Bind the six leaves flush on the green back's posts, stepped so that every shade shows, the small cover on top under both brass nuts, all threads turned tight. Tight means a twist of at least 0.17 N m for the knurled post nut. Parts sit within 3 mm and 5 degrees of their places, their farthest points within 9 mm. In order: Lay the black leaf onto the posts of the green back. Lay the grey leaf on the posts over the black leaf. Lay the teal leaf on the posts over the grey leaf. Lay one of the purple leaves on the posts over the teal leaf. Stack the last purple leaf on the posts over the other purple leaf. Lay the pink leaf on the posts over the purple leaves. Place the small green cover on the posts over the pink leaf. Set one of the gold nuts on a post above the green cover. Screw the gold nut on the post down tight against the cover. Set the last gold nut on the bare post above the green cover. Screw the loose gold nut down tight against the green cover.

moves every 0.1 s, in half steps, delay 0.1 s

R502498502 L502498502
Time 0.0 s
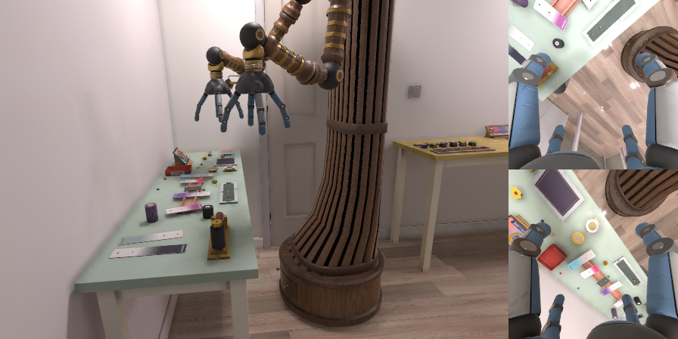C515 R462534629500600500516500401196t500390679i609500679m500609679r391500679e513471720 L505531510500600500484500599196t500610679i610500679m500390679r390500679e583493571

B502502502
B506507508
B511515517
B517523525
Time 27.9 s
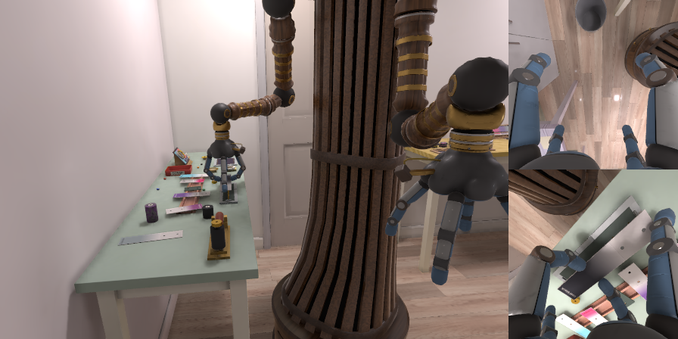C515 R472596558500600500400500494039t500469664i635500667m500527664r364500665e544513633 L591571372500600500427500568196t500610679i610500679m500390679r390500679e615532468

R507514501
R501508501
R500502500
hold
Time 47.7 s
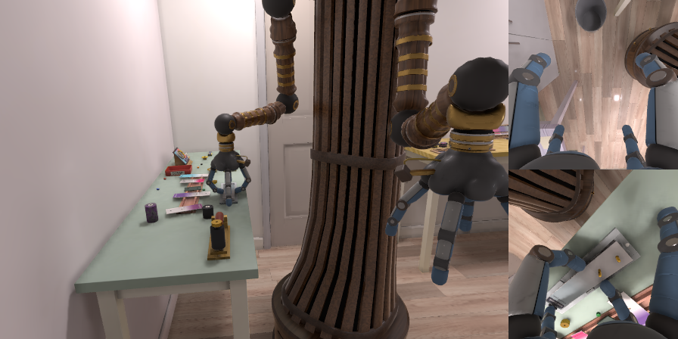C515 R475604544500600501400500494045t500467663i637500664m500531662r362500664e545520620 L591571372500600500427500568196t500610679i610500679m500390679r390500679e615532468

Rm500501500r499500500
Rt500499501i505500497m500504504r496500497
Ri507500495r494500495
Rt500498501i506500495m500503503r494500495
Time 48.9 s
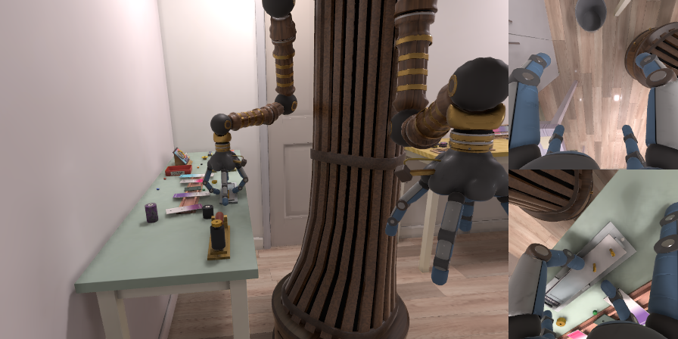C515 R471604544500600500400501494049t500466664i645500659m500534664r354500658e543521618 L591571372500600500427500568196t500610679i610500679m500390679r390500679e615532468

R500504503i502500498
R501502504t500499502
R500502506t500499502
R500502506t500499501
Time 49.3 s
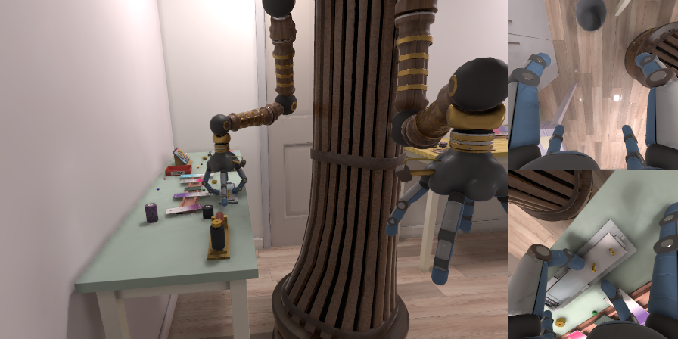C515 R471604545501600500400501494048t500466664i644500659m500534664r354500658e543521618 L591571372500600500427500568196t500610679i610500679m500390679r390500679e615532468

R501504507
R500504506
hold
hold
hold
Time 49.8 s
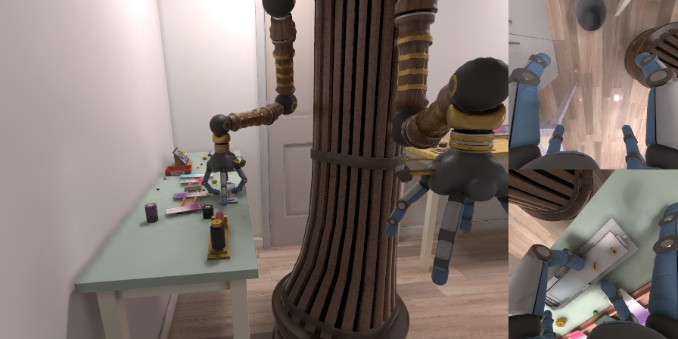C515 R471605545501600500400501494048t500466663i644500659m500534664r354500658e543521619 L591571372500600500427500568196t500610679i610500679m500390679r390500679e615532468

hold
R501496501t500498502
R500488503500498500500
R494482511500492500500t500499501
R487474527500484500500t500501499
R473458549500472500500
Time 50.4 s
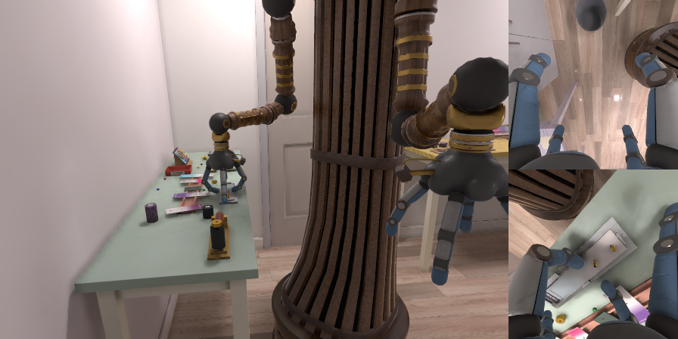C515 R470602547501600500401501490050t500465665i644500659m500534664r354500658e543520621 L591571372500600500427500568196t500610679i610500679m500390679r390500679e615532468

R459444569500458500500e476474552
R449444587500446500500e463462568
R440452599500438500500e459452575
R437470601500436500500e457444576
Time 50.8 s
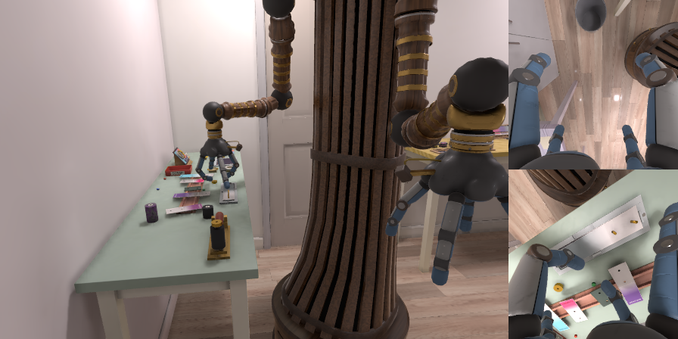C515 R460590563501600501410501456048t500466663i644500659m500534664r354500658e536512635 L591571372500600500427500568196t500610679i610500679m500390679r390500679e615532468

R437486601499436501500e454438576
R439496603499436501500e453432575
R440502601499436501500e450428569
R440512601500436503500
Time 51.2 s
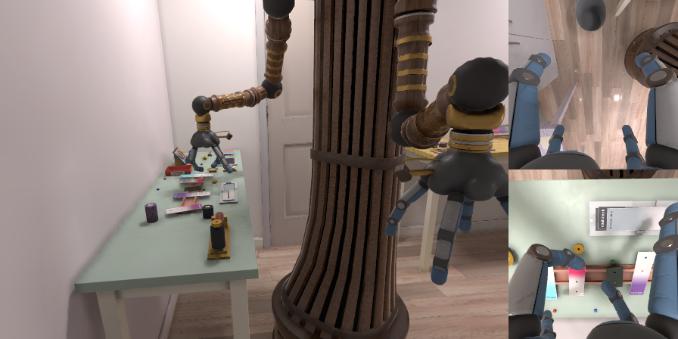C515 R446588586501600500443500418048t500466663i644500659m500534664r354500658e524497651 L591571372500600500427500568196t500610679i610500679m500390679r390500679e615532468

R440522601500438503500
R446534593501444501500e479482513
R456544578500452500500e504524482
R473548552499466501500e503526480
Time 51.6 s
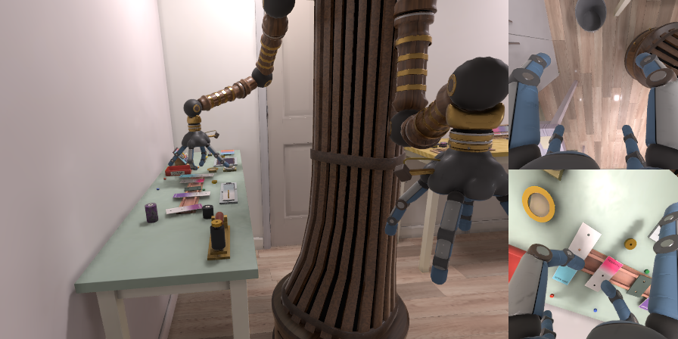C515 R433594607501600500485500401048t500466663i644500659m500534664r354500657e518491655 L590571372500600500427500568196t500610679i610500679m500390679r390500679e615533468

R486542531500480503500e494512489
R496530513
R503518503501498501500
R504508499
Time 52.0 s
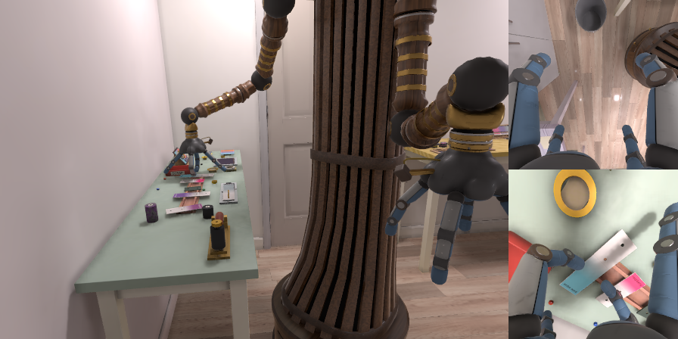C515 R429603613501600499499499400048t500466663i644500659m500534664r354500657e517493653 L591571372500600500427500568196t500610679i610500679m500390679r390500679e615532468

hold
hold
hold
hold
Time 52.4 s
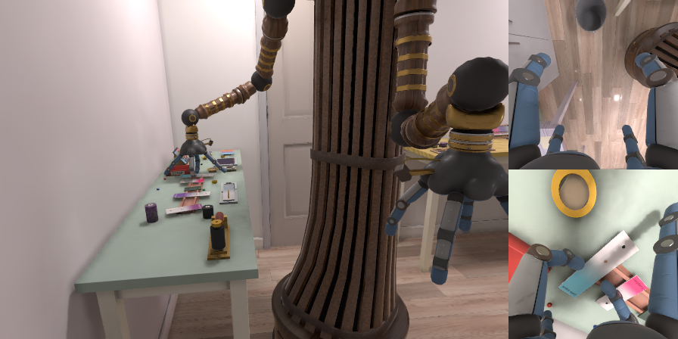C515 R429603613500600500499500400048t500466663i644500659m500534664r354500657e517493653 L591571372500600500427500568196t500610679i610500679m500390679r390500679e615532468

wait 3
R508504500501502501500t500504499i502500498m500495499
R514510500
R510506499500502500500
Rm500495500
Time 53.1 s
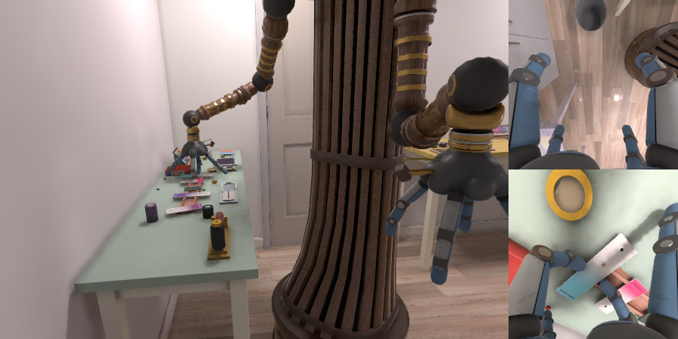C515 R431605613500600500498500400041t500470663i643500660m500530663r354500657e518494653 L591571372500600500427500568196t500610679i610500679m500390679r390500679e615532468

Rt500501500m500495500
Rt500497501m500499500
Rt500500499i500500499m500497497r504500504
Ri497500503r508500506
Rt500503498i496500504m500495498r508500506
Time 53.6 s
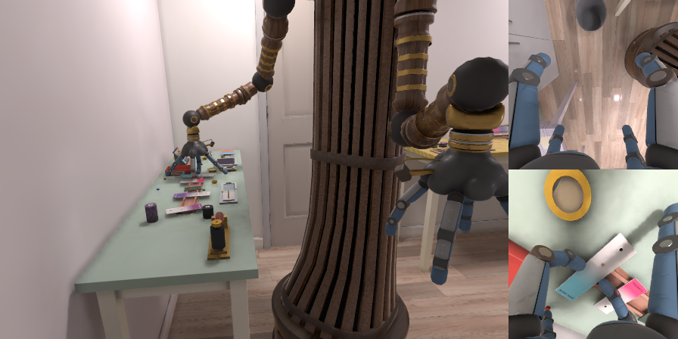C515 R431605613500600500498500400040t500468663i641500662m500527662r356500659e518494652 L591571372500600500427500568196t500610679i610500679m500390679r390500679e615532468

Rt500503499i497500503r508500506
Rm500496499r508500505
R503494500
R504488499t500502499i499500501m500497499r505500503
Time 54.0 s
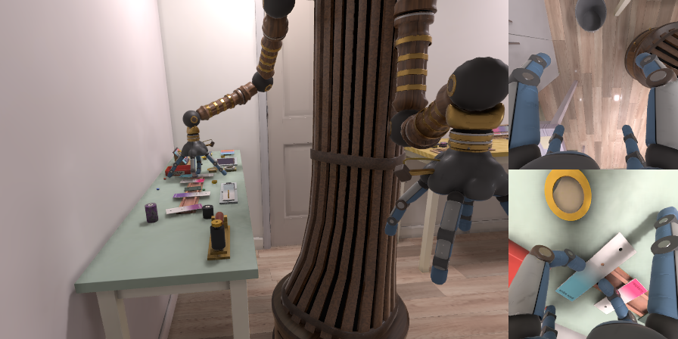C515 R431605613500600500498500400039t500468663i637500665m500527663r367500667e518494653 L591571372500600500427500568196t500610679i610500679m500390679r390500679e615532468

R509482492500506500500i498500501r501500501
R517474477500516500500i499500500r499500500
R533462454500530500500i501500499r497500499
R546454432500542500500i499500500r497500498
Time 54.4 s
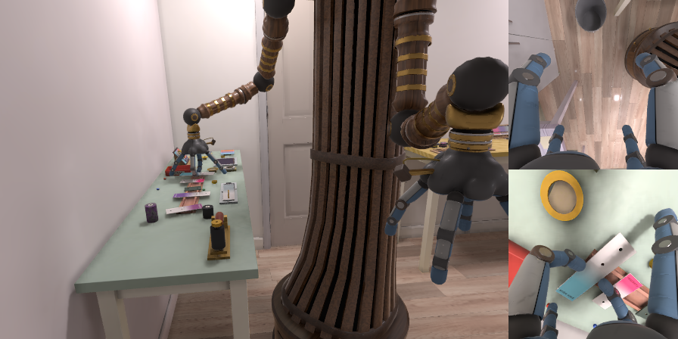C515 R433600609500600500489500401039t500468663i635500666m500527663r368500668e523496652 L590571372500600500427500568196t500610679i610500679m500390679r390500679e615532468

R557462415500554500500i499500500
R564476406500562500500i499500500r498500499
R566488401499564499500i501500499r498500499
R566496401499564499500i502500499
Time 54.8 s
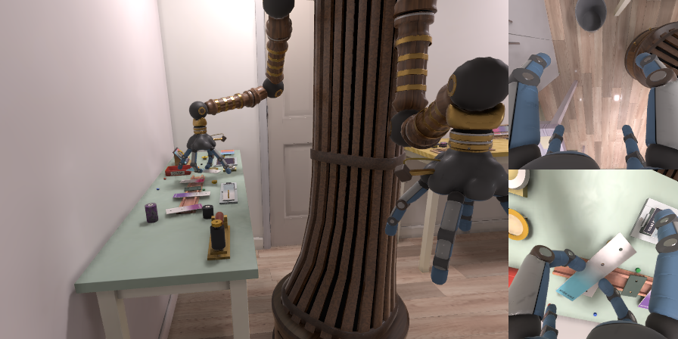C515 R446593590499600500448500414039t500469663i634500666m500527663r364500666e536507641 L591571372500600500427500568196t500610679i610500679m500390679r390500679e615532468

R566500401500562497500r499500499e547550431
R566500401500562497500e541542434
R566500401501562499500e540538435
R566500404500562500500e537532438
